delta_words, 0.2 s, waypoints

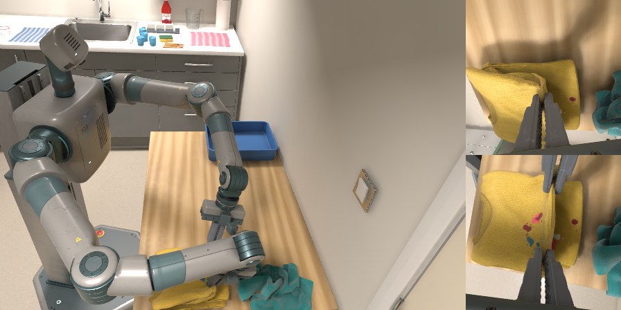R 20 911 571, -28 93 22, 96 26 12, 6. L 4 910 687, -21 93 -28, 96 26 12, 6. Base. Camera 1798, 5 61 79, 100 -8 0

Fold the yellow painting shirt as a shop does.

R right 20 down 19 away 3 tipnear 1 tipleft 6 close 1 L right 19 down 19 away 1 tipnear 1 tipleft 6 close 1 B500500500
